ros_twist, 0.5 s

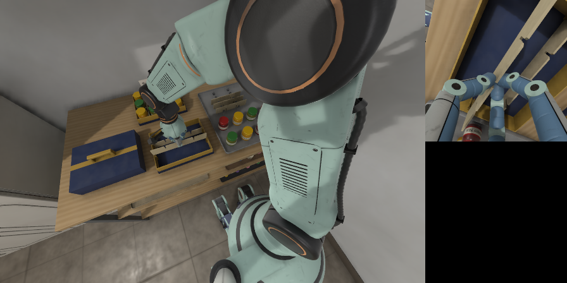R 358 204 908, -5 0 -100, 100 -2 -5, 0, tips 0 -9 147, 6 5 146, -5 5 146. Base. Camera 37 185 1433, 44 -19 -88, -39 -92 0

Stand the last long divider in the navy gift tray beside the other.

twist: {linear: {x: 0.001, y: 0.001, z: -0.042}, angular: {x: -0.04, y: 0.00, z: 0.00}}
gripper: {position: 0.002}
thumb: {thumb_x: 0.000, thumb_y: 0.000, thumb_z: 0.000}
index: {index_x: 0.000, index_y: 0.000, index_z: 0.000}
middle: {middle_x: 0.000, middle_y: 0.000, middle_z: 0.000}
cmd_vel: {linear: {x: 0.000, y: 0.000}, angular: {z: 0.000}}
